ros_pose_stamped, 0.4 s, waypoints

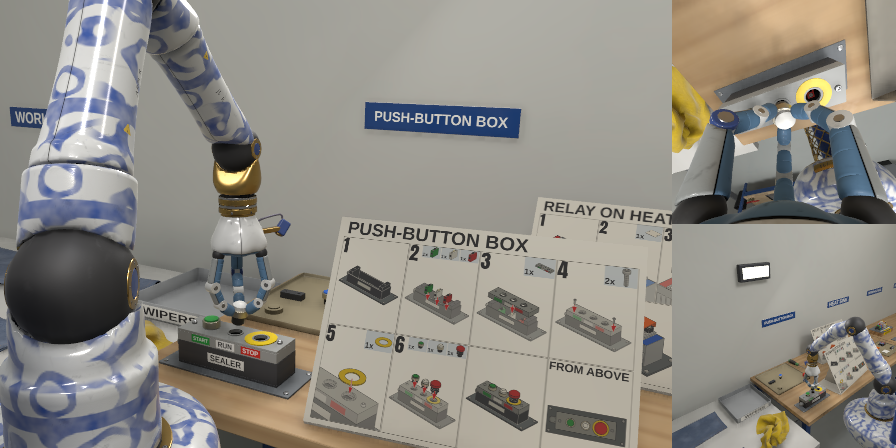R 467 32 110, -3 -3 -100, -86 -51 4, 20, tips 0 -17 145, 15 9 145, -17 10 145. Base. Camera -380 -376 468, 93 28 -23, 29 -96 3
pose: {position: {x: 0.4674, y: 0.0316, z: 0.1102}, orientation: {x: 0.870, y: -0.494, z: -0.006, w: 0.019}}
gripper: {position: 0.0204}
thumb: {thumb_x: 0.0000, thumb_y: -0.0173, thumb_z: 0.1452}
index: {index_x: 0.0148, index_y: 0.0088, index_z: 0.1449}
middle: {middle_x: -0.0173, middle_y: 0.0102, middle_z: 0.1453}
base: {forward: 0.0000, left: 0.0000, turn_left: 0.000}

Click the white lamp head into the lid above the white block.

pose: {position: {x: 0.4665, y: 0.0326, z: 0.1050}, orientation: {x: 0.869, y: -0.494, z: 0.012, w: 0.038}}
gripper: {position: 0.0203}
thumb: {thumb_x: -0.0020, thumb_y: 0.0117, thumb_z: 0.1272}
index: {index_x: -0.0175, index_y: -0.0091, index_z: 0.1189}
middle: {middle_x: 0.0195, middle_y: -0.0130, middle_z: 0.1114}
base: {forward: 0.0002, left: 0.0000, turn_left: 0.000}
